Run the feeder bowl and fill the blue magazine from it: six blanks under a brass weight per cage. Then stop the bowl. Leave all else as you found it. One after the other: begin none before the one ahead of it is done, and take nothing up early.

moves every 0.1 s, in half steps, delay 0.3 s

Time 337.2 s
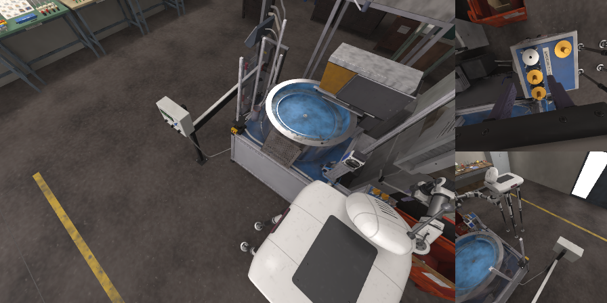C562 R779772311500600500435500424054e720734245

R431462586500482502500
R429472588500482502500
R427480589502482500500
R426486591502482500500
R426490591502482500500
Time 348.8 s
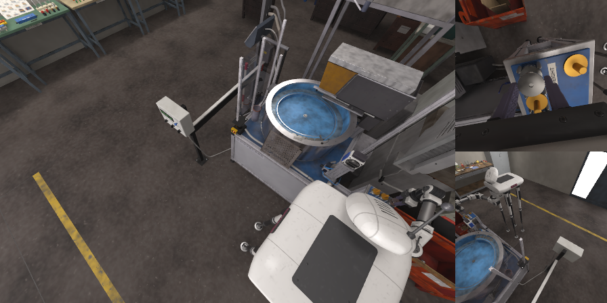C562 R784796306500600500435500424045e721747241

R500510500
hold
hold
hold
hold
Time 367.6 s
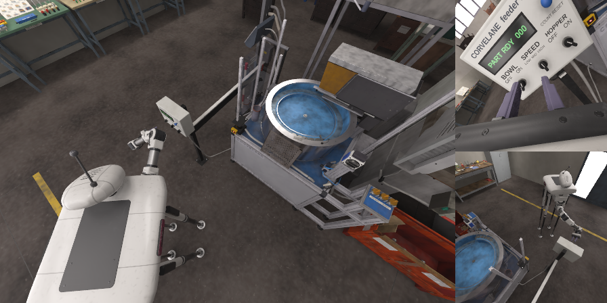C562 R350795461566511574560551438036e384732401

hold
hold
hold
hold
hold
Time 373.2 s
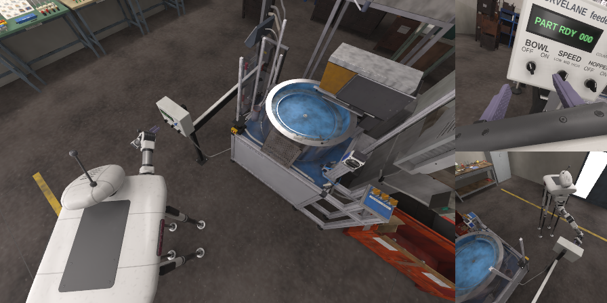C562 R340805472565500576566450444082e362742403

hold
hold
R500500500
hold
hold
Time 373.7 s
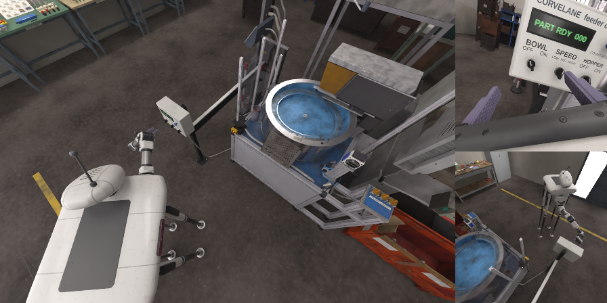C562 R338805469565500576566450444110e361742403

hold
hold
hold
hold
hold
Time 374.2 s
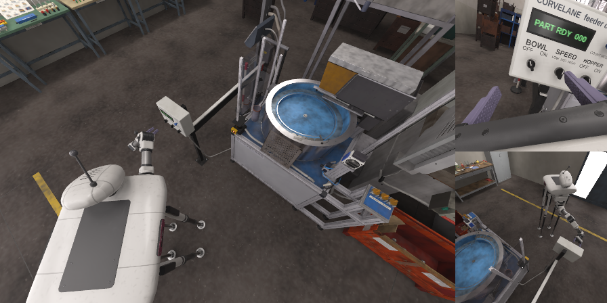C562 R338805469565500576566450443110e361742403

done
